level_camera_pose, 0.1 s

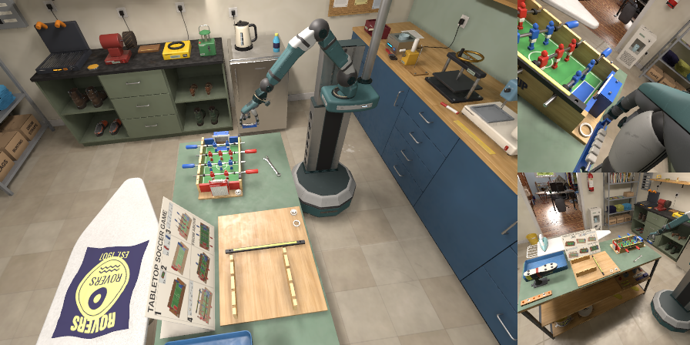R -96 923 1233, 2 99 -12, -100 1 -10, 55, tips 15 -1 125, 15 94 126, 7 45 63. Base. Camera 1053, -3 74 68, 100 4 0
R476731558502599488400501490055t500500500i500500500m500500500 B500500500

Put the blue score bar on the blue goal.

R463729556501599487400500492040t500509501i500491501
